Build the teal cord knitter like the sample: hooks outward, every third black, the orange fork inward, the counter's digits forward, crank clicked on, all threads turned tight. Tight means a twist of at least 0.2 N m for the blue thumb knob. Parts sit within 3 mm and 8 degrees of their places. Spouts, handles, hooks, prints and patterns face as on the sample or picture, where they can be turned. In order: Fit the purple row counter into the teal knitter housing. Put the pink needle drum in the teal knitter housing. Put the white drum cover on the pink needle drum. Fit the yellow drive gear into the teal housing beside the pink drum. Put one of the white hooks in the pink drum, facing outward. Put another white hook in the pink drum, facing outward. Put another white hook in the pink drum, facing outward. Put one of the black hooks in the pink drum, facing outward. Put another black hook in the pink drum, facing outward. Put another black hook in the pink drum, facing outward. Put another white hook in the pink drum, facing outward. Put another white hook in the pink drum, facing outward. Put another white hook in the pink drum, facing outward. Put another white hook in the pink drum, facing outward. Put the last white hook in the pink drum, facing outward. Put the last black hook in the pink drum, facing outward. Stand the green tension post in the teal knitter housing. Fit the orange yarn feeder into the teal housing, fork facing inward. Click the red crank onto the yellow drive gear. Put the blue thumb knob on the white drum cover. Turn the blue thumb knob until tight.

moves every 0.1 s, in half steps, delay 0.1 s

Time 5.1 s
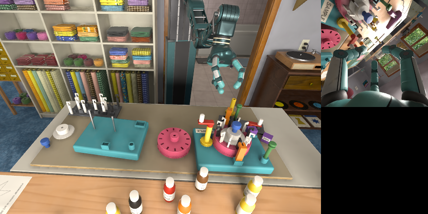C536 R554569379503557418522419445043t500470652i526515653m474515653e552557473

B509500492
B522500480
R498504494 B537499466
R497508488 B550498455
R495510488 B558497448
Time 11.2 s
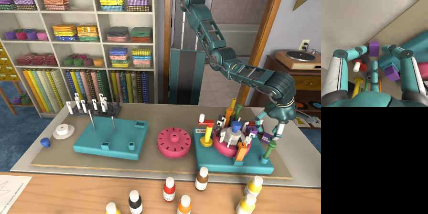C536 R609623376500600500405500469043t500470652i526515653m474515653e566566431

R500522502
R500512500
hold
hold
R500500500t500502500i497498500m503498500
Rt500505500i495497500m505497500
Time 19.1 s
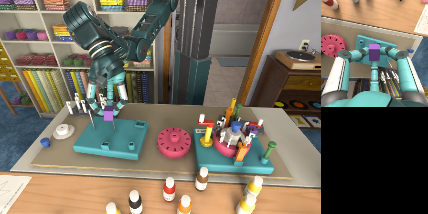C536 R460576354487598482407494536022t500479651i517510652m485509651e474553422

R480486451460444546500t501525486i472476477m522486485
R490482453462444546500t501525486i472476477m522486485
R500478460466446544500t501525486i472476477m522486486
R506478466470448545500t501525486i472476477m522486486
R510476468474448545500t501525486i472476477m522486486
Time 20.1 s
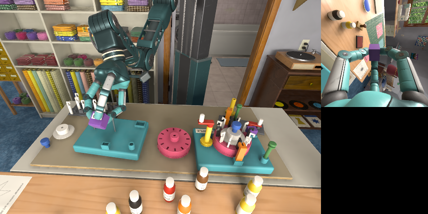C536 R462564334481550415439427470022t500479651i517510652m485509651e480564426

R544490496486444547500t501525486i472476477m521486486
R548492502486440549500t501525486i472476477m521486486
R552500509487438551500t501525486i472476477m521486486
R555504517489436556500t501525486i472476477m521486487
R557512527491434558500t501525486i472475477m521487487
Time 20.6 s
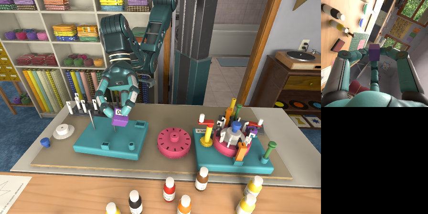C536 R475563334510536407496407463022t500479651i517510652m485509651e484569428

R556522535493430560500t501525486i472475477m521487487
R554532543497428560500t501525486i472475476m521487486
R547538552501430560500t501525487i472475477m521487487
R539544560503430560500t501525486i472475477m520487487
R531550566505430562500t501525486i472475477m520487487
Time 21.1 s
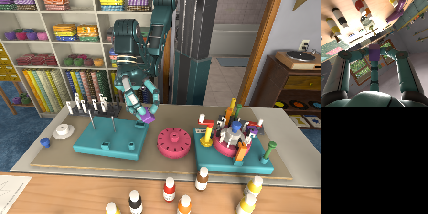C536 R489570346543548423561422485022t500479651i517510652m485509651e488575432

R518556571509430563500t501525486i472475477m520487487
R508560577513432563500t501525486i472475477m520487487
R498560580515432561500t501525486i472475477m520487487
R486562581519432561500t501525486i472475476m520487487
R474562583521434561500t501525486i472475476m520487487
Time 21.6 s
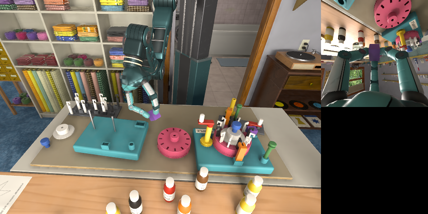C536 R492586366544580459589466529022t500479651i517510652m485509651e493582438

R466560582523436559500t501525486i473475477m520487487
R460558578525440557500t501525486i473475477m520487487
R456560570525446553500t501525486i473475476m520487487
R461560556522456543500t501525486i472475476m520487487
R472558537517470529500t501525486i473475477m520487488
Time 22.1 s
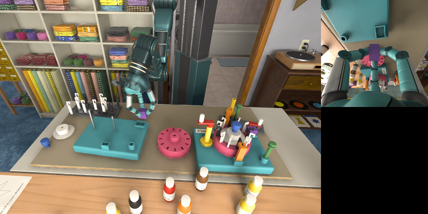C536 R481602387510599494571497570022t500479651i517510651m485509651e497589448

R485550519509484514500t501525487i474475478m519487488
R494538508504494506500t501525487i474475478m519487488
R498524502t501525486i473475477m519487487
R500510500t501525486i473475477m519487488
Rt501525486i473475477m519487488
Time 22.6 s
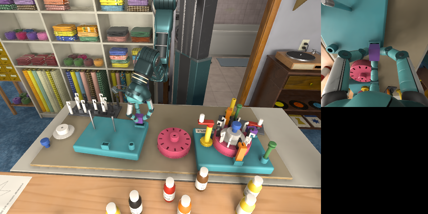C536 R478613391500600501564500577022t500479651i517510651m485509651e499594456

Rt501525486i473475477m519487488
Rt501525486i474475477m519487488
Rt501525486i474475477m519487488
Rt501525486i473475477m519487488
R502502500498500500500t501525486i474475477m519487488
R504504500498500502500t501525486i474475477m519487488
R504508500498500504500t501525486i474475477m519487488
R502512500t501525486i474474477m518487488
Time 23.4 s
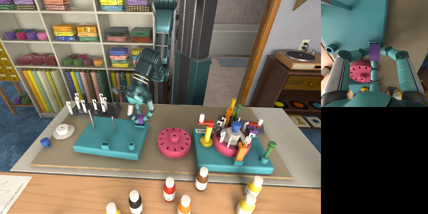C536 R479613391499600499564501577022t500479651i517510651m485509651e500595457

R502512500t501525486i474474477m518488488
Rt501525486i474474478m518488489
R500502500t501525486i474474478m518488489
Rt501525486i474474478m518488489
Rt501525486i474474478m518488489
R500502500t501532479i467472469m524484483
R500508500t501533478i466471467m526483482
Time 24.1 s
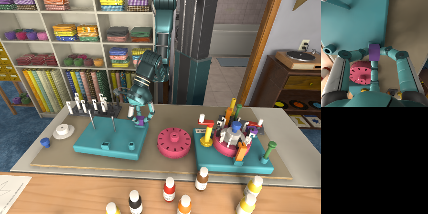C536 R479615391498600499564502577022t500479651i517510651m485509651e500595459

R500512500t501533478i466471467m526483482
R500516500t501530482i468472470m526483482
R500516500t501530482i468472470m526483482
R498516500t501530482i467471470m525484482
R498518500t501530481i468471470m525484482
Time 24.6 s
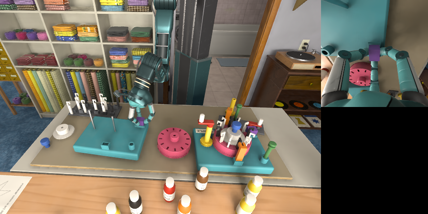C536 R479617391498600499564502577022t500480651i517510651m485509651e501596460

Rt501530481i468471470m525484482
Rt501530481i468471470m525484482
Rt501530482i468471471m525484483
Rt500529483m534481472
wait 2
R498522500
R498524500
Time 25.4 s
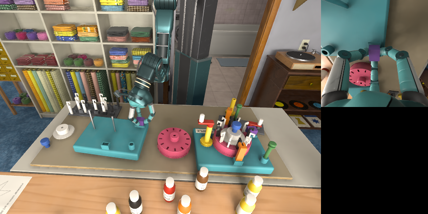C536 R479617391498600498564503577021t500479651i517510651m486508651e501596460

R498524500
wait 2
R498518500
R500510500
R500502500
R500496500
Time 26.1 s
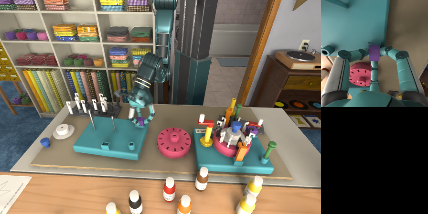C536 R479617391498600498564503577021t500479651i517510651m486508650e501596460

R500496500
hold
hold
hold
R500498498
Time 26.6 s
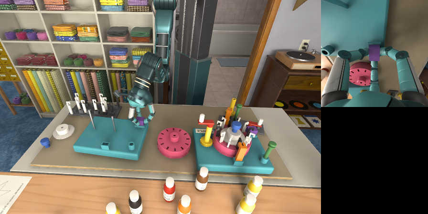C536 R479617391498600499564502577021t500479651i517510651m486508650e501596460

R500496498
hold
hold
hold
R502496500
hold
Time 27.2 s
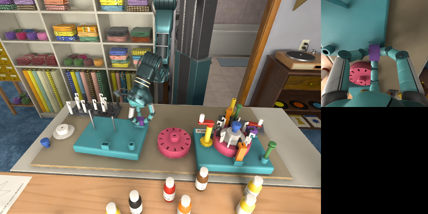C536 R479617391498600499564502577021t500479651i517510651m486508650e500595459

R500496500
hold
hold
hold
R502496500
R502492500
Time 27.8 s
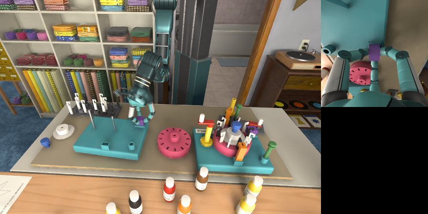C536 R479616391498600499564502577021t500479651i517510651m486508650e500595459

R500490500
R500490500
R500494500
hold
hold
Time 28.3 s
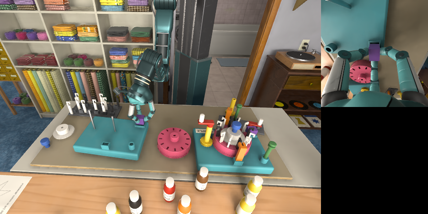C536 R479614391498600499564502577021t500479651i517510651m486508650e500595458

hold
hold
hold
R500502502
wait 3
R498498500502502504500
R498498502502502508500
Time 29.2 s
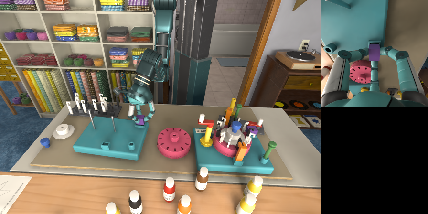C536 R479614391498600499564502577021t500479651i517510651m486508650e500595458

R500500502
R500506502
R498508500
R498508500
hold
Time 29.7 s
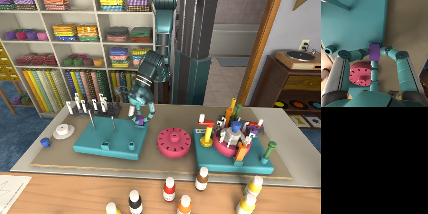C536 R479615391495600500564504576021t500479651i517510651m486508650e501595459

hold
hold
R500506500
R500512500
R498516500
R498516500
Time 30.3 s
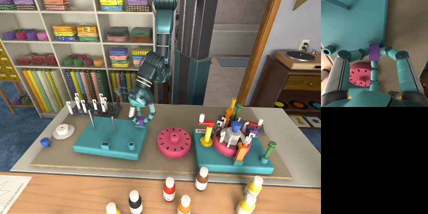C536 R479616391495600500564504576021t500479651i517510651m486508650e501595459

R498516500
R498518502
hold
R498518500
hold
